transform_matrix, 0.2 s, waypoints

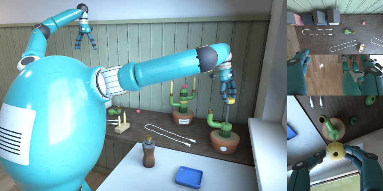R 455 -613 1009, -4 -22 -97, 95 -32 4, 43, tips 0 -29 145, 12 31 147, -12 31 147. L 520 305 1226, 0 0 -100, 0 -100 0, 126, tips 0 75 145, 12 -74 147, -12 -74 147. Base. Camera -561 -662 1319, 85 43 -30, 44 -90 -1
right matrix: 0.316 0.948 -0.036 0.455 0.922 -0.316 -0.223 -0.613 -0.223 0.037 -0.974 1.009; gripper: 0.043; thumb: 0.000 -0.029 0.145; index: 0.012 0.031 0.147; middle: -0.012 0.031 0.147
left matrix: 1.000 -0.001 0.002 0.520 -0.001 -1.000 -0.001 0.305 0.002 0.001 -1.000 1.226; gripper: 0.126; thumb: 0.000 0.075 0.145; index: 0.012 -0.074 0.147; middle: -0.012 -0.074 0.147
base: 0.000 0.000 0.000

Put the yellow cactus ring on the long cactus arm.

right matrix: 0.316 0.948 -0.035 0.455 0.922 -0.316 -0.223 -0.613 -0.222 0.038 -0.974 1.004; gripper: 0.028; thumb: 0.000 -0.001 0.135; index: 0.012 0.007 0.140; middle: -0.012 0.008 0.140
left matrix: 1.000 -0.001 0.002 0.520 -0.001 -1.000 0.000 0.305 0.002 0.000 -1.000 1.226
